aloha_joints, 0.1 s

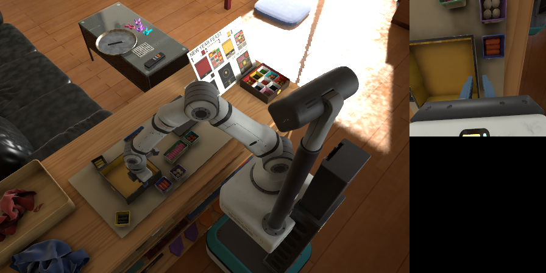R joints -45 38 106 0 36 133, 430 374 94, 0 0 -100, -100 -4 0, 21. Torso joints 494. Base. Camera -212 643 1308, 42 -41 -81, -70 -71 0
[-0.792, 0.668, 1.845, -0.001, 0.626, 2.323, 0.19, 0.494, 0.000, 0.000, 0.000]

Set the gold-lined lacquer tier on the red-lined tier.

[-0.792, 0.672, 1.846, 0.000, 0.616, 2.322, 0.19, 0.494, 0.000, 0.000, 0.000]
